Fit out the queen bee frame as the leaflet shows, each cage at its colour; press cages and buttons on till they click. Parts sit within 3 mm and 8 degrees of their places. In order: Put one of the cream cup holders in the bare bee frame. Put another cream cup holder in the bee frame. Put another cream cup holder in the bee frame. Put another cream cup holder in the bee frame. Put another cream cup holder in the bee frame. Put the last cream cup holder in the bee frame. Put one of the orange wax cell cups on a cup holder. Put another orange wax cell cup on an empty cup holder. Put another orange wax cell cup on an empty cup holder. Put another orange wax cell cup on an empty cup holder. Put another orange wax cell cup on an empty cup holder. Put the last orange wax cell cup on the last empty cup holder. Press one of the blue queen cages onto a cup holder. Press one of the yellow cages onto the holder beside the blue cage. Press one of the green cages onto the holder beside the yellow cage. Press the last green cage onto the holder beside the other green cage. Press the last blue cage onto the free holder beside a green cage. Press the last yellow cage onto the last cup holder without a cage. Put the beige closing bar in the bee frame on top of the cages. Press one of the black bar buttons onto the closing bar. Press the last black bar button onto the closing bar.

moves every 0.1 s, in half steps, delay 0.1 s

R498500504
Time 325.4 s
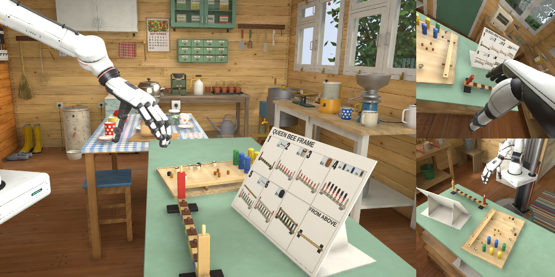C514 R449560508500600500599500483136t521485675i530648677m506649678r482650673l460647646e324459477

Ri499500500m500498500
Ri497500500m500473498r500485502l500497502
Ri494500500m501437479r501441491l502469509
Ri493500499m502423446r502417458l509424494
Rm503446439r503431425l510414454
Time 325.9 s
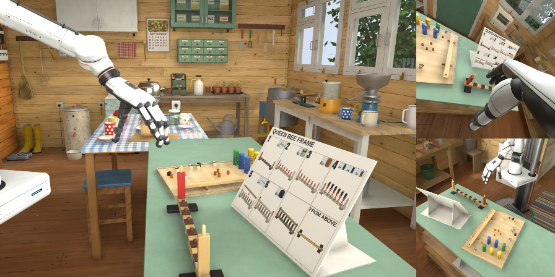C514 R449560508500600500599500483118t521485675i525648677m506599666r483606670l462625654e324459477

Rm502478458r502469435l506447436
Rm501496484l501487452
Rm500499491r501500492l499502479
Rr501500497l501501493
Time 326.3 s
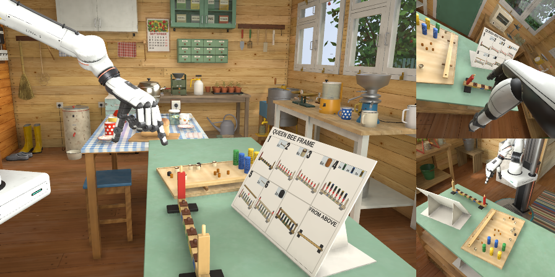C514 R449560508500600500598500483097t521484675i522643678m509562611r485557596l469555591e324459477

Rl501500497 B502503502
Rl501500498 B507510508
Rm500500499 B514520517
B521530525
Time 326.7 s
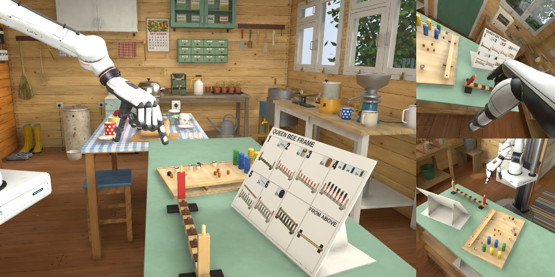C514 R451560512500600501599500484097t521484675i522643678m508562606r486557594l469555586e328459480

R500502504 B526538531
B530545536
B533550540
B535553543
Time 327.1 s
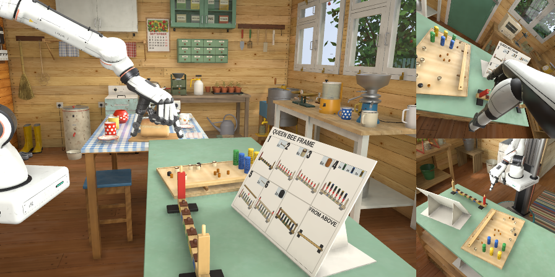C514 R462560540500600501600500494097t521484675i522643678m509562605r486557594l470555585e343459498

B536555545
B535553544
B532548539
B529544535
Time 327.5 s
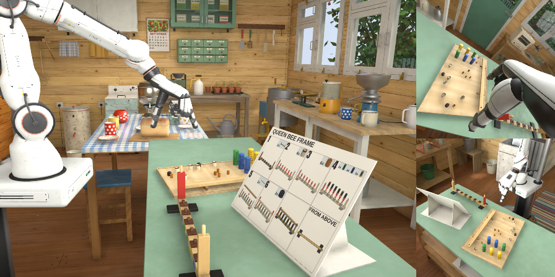C514 R471560580500600500600500507097t521484675i522643678m509562605r486557594l470555585e359459521

B524536529
B519527523
B512517515
hold
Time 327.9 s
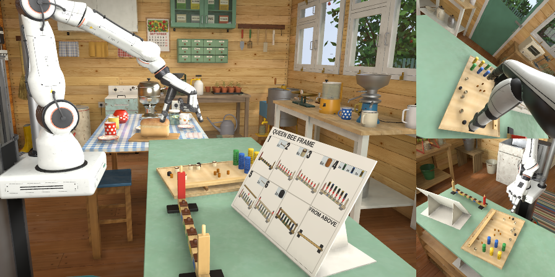C514 R475560604500600500599500515097t521484675i522643678m509562605r486557594l470555585e366459535

hold
hold
hold
hold
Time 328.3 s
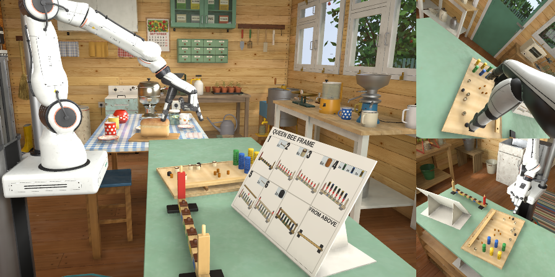C514 R474560606500600500599500516097t521484675i522643678m509562605r486557594l470555585e366459536

R497504502
R497512502e502512503
R497528502e502530503
R497542502e505542504
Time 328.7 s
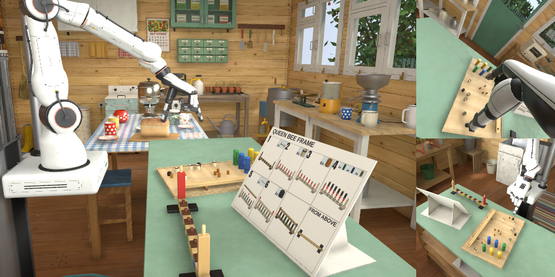C514 R475562606500600500599500516097t521484675i522643678m509562605r486557594l470555585e366462536

R498552501e506542506
R498550501e506540506
R497548502e506540506
R497540502e504540502
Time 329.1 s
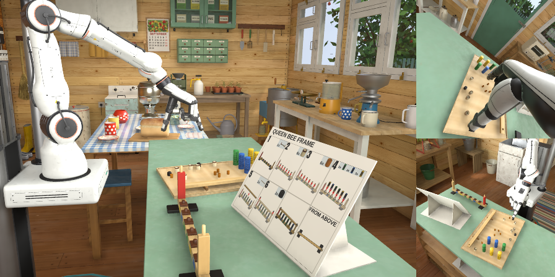C514 R475573606500600500599500516097t521484675i522643678m509562605r486557594l470555585e367471536

R497540502e504540502
R498538501e502540503
R498538501e504540502
R497538502e502540503
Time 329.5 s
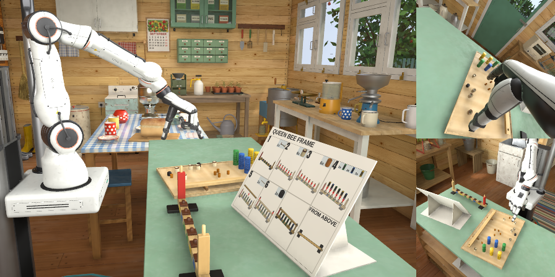C514 R475582606500600500599500516097t521484675i522643678m509562605r486557594l470555585e367480536

R498532504e501540502
R498518504e500530500
hold
hold
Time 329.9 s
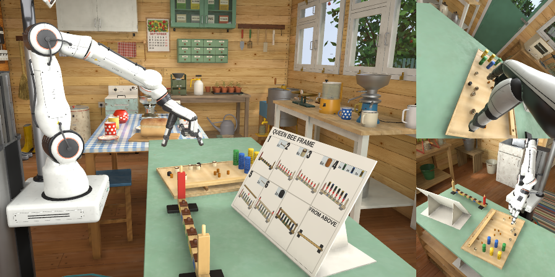C514 R475587606500600500599500516097t521484675i522643678m509562605r486557594l470555585e366487535

hold
hold
R500502500i500501500
R512500500497496499500t500506501i500496500
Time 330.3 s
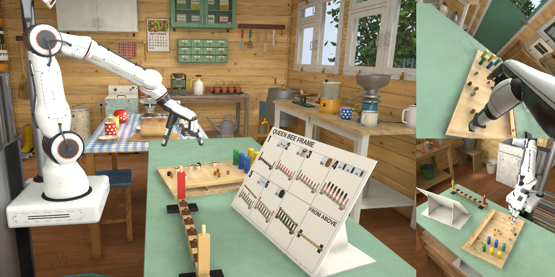C514 R475587606500600500599500516097t521484675i522643678m509562605r486557594l470555585e366486536

R525500499497490499500t500511501i500490500
R541500498494486499500t500514501i500488500
R552498496494482499500t500513500i500489499
R553498495494482499500t500513500i500488500
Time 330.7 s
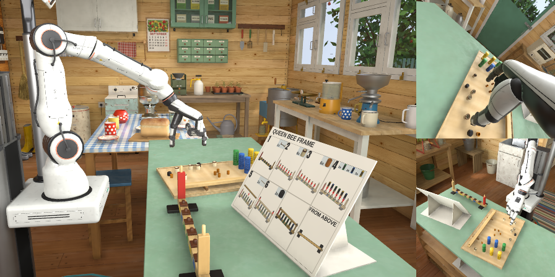C514 R483587605500600497597501526075t522500677i522630678m509562605r486557594l470555585e372486540

R555500494495482496500t499513500i499488500
R553500495495482496500t500513500i500487500
R556500496495480496500t500512500i500488500
R556500496495482496500t500510500i500488500
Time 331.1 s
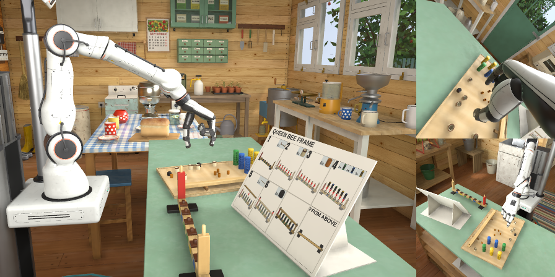C514 R496587603502600493592501540050t521516677i522613678m509562605r486557594l470555585e380486545

R555500494496482493500t500510500i500488500
R553500495496482493500t500510500i500488500
R555502494495482496500t500510500i500488500
R553504495495482496500t500510500i500490500
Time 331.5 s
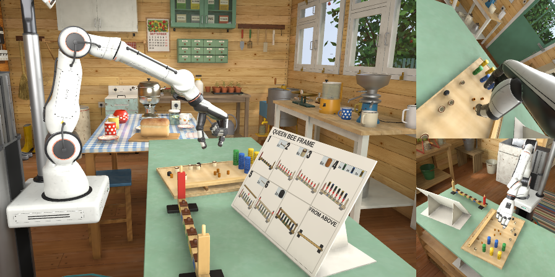C514 R509587602505599489585501552031t521528677i522599678m509561605r486557594l470555585e390488548

R555502494497480495500t500510500i499495500
R553502495497480495500t500501500i499499500
R553504495496482493500t501507499i501490498m500500499r500501499l501501498
R553504495496482493500t500501500i500498500m500500501r500501500l501500499
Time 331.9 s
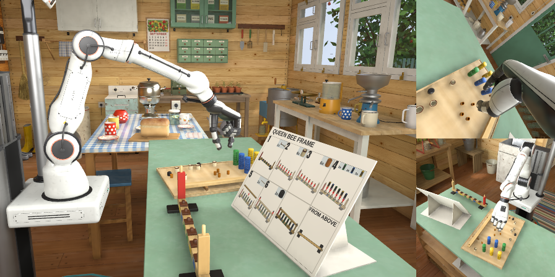C514 R522588600510599487576501564020t521535676i522592678m509561605r486557593l470555585e400491551

R553504495497482495500t500504500m500500501
R553504495497482495500t500502500i499500500
R552506493496482493500t501515497i502486496m500500496r499500497l500500498
R552506493497482492500t500501500i500501500m500501500r499500500l500500501
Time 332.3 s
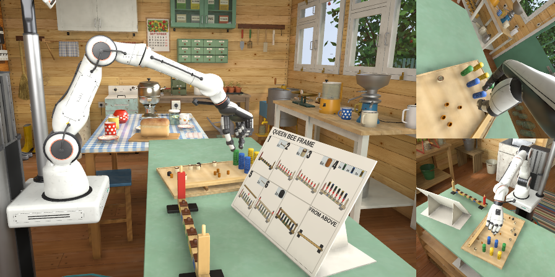C514 R534589599515598485566501575010t522542676i522587677m509561605r486557593l470555584e410495552

R555506494499482494500t499499501r500500501l500500501
R553508495497482495500i498509502m500500502r500500502
R552510493497482495500
R552510493499482494500
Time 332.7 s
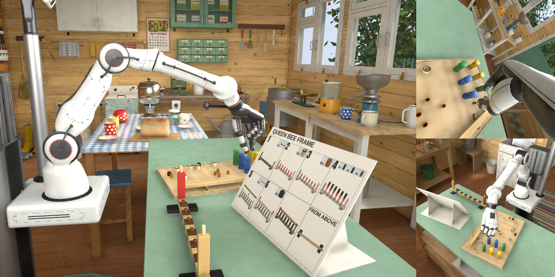C514 R547591597521597485555501583014t521541677i522591678m509562606r486557594l470555585e421501553

R552510493497482492500
R554512492497482492500
R552516493499482494500
R550520493499482494500
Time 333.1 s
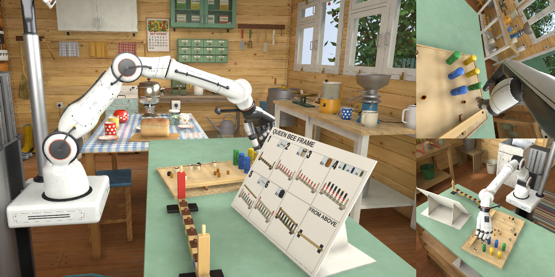C514 R560593596527595486543501590014t521541677i522591678m509562606r486557594l470555585e432510553

R549524491499484494500
R542528492500486493500
R536534494500488493500
R521530496500492496500
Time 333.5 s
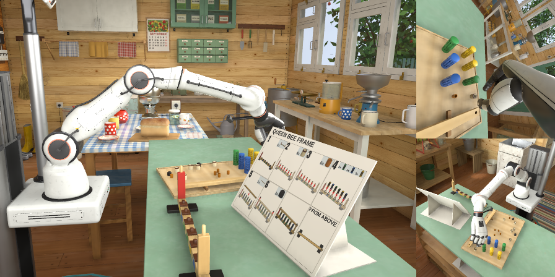C514 R570599594532594489532500595014t521541677i522591678m509562606r486557594l470555585e442519552

R510524501
R501514502
R498506501
hold
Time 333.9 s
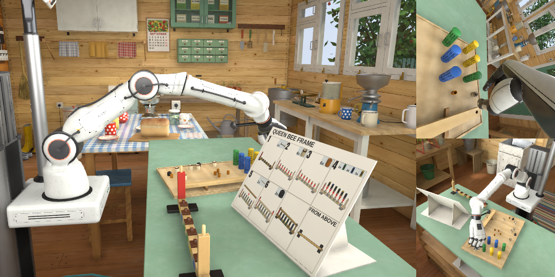C514 R572603594532594489531500595014t521541677i522591678m509562606r486557594l470555585e444522552

hold
R497500502500498500500
hold
hold
hold
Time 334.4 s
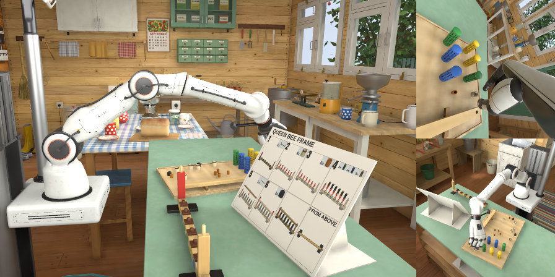C514 R572603594533594490530500595014t521541677i522591678m509562606r486557594l470555585e444522552

hold
R495500503
hold
R495498503
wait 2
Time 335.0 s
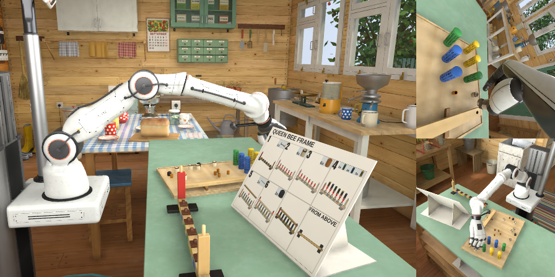C514 R571603594532594490530500595014t521541677i522591678m509562606r486557594l470555585e443522552

hold
R498518504
R497534507
R497542507
R498534504
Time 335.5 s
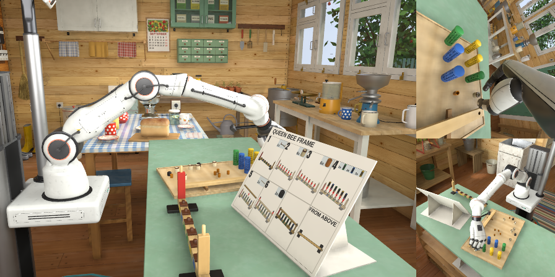C514 R571608595532594490530500595014t521541677i522591678m509562606r486557594l470555585e445523552

R497526502
R497518502
R498510501
hold
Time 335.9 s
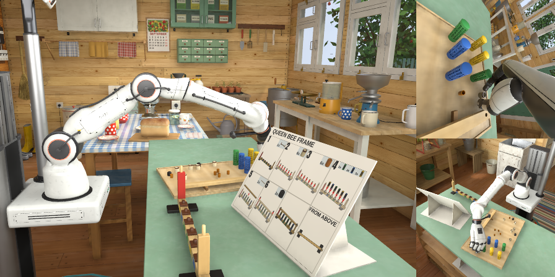C514 R571613595532594490530500595014t521541677i522591678m509562606r486557594l470555585e445525552

hold
R496498500t500506500i500496500
R496494500
R498494501t500506500i500496500
R498496501502502499500t500505500i500496500
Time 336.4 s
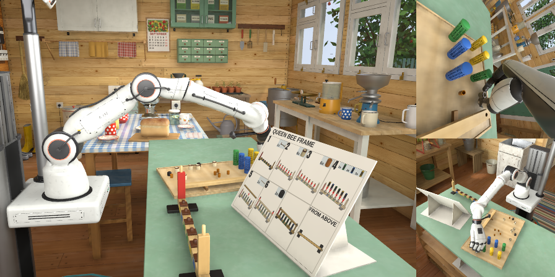C514 R571612595533594490530500595006t521547677i522587678m509562605r486557594l470555585e445524552

Rt500503500i500496500
Rt501512497i502488497m500500498r500500498l500500498
Rt503523492i504478492m500499495r500500496l501500496
R497496502t503525491i504477491r500500496l501501496
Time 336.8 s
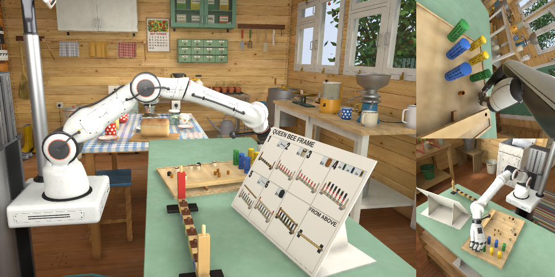C514 R571612595533594490531499595001t521551677i523584678m509562603r486557592l470555583e445524552

R496486500t502521493i503480493m500500495r500500496l501501496
R493472497t501518494i502483494m500500495r500500496l501501496
R482460486500504500500t501516495i502484495r500501496
R469454470500506500500t501514496i502486496m500500496r500501496l500501497
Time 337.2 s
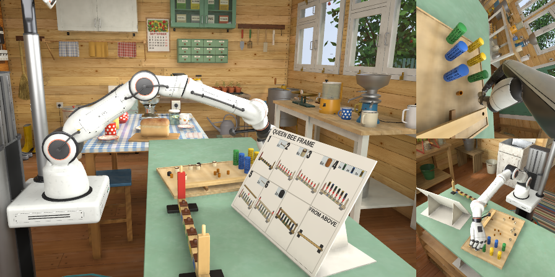C514 R570607593533594490532499595000t521551676i522584678m509561597r486557586l470557578e442520551

R456452452499510498500t501513496i502488496m500500496r500501496l500501497
R442454437498512501500t501511497i502489497m500500496r500501496l500501497
R436460427498514501500t501508497i502491497m500500496r500501496l500501497
R435468423499514503500t500507498i501493498m500501497r499501497
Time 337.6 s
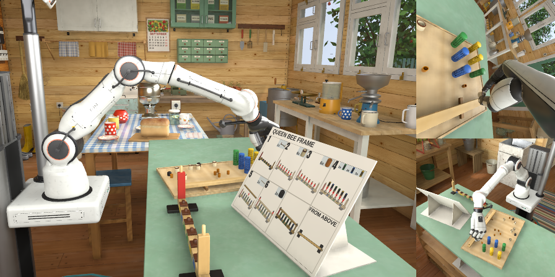C514 R559597580533594487540499592001t521551677i523584678m509562592r486558582l469558574e429506546

R435474418499514503500t500506498i500494498r499502498l500501498
R435476415499514503500t501508498i501493498m500502499r499502499l500501499
R438480416498514504500t501510497i501491497m500501499r500502499
R441484412498516504500i502490497m500501499
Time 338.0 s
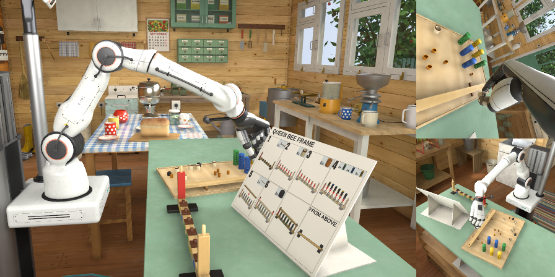C514 R545592561531594484549498587002t521550676i522584678m509564590r486560580l469559572e414496541

R443486413498516504500t501510497
R446486409497516502500t501512497i502489497
R447488408498516501500
R448490405499516503500m500500499
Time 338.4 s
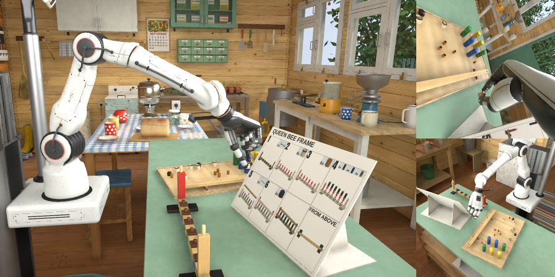C514 R534589541529594481560498580002t521551676i523585678m510564590r486561579l469560572e402491537

R451490406498516504500t501510497
R452492405498516504500t501508498i501491497
R454494404497516502500t501507498i501493498
R455496401498516501500t500506498
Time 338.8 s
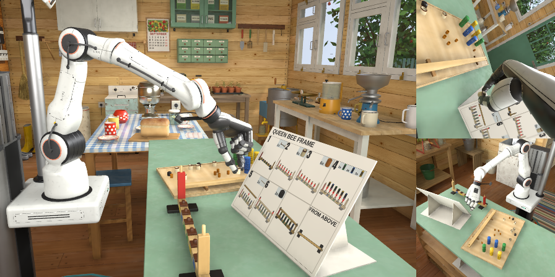C514 R524587520526594477569498573002t522550677i523585678m510564589r486561579l469560572e394489535

R458496402498516501500t500506498i500494498m500500501r500500501l501499501
R459496401498516504500t500505498m500499502
R461498399498516504500t501507498
R463500398498516501500t501509497i502491497
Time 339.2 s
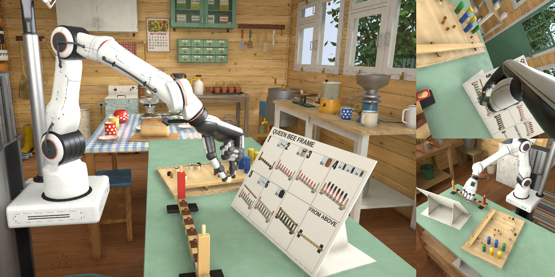C514 R515587498523594475576499564002t522550676i522585678m510563590r486561581l469559573e390488532

R465500399498516501500t501514496i502487496m500501500
R467502398497516502500t501515495i502485495m500501499r499501499
R467504398497514502500t501517495i502483494l500501499
R469504397498516501500
